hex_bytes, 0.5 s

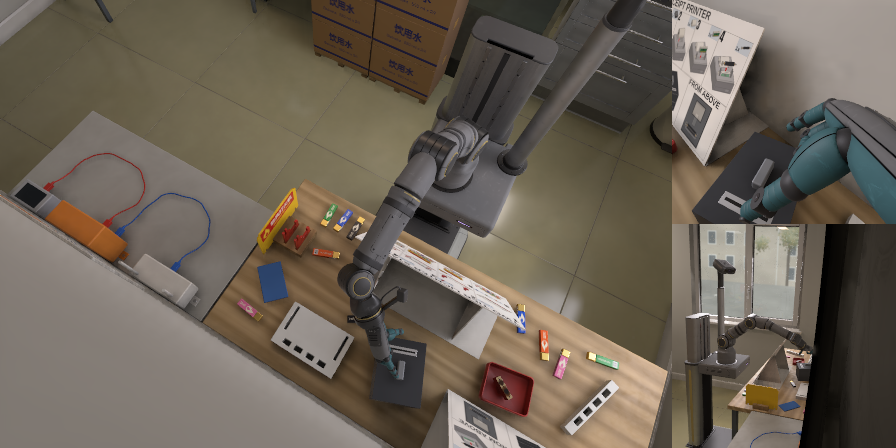R 146 979 104, 57 81 -11, -17 -2 -99, 59, tips 13 -9 104, 12 89 104, 6 36 62. Base. Camera 1175, 1 92 40, 100 -1 0

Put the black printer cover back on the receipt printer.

82E70A69D7F37F980341D800800800800800800800800800800800800
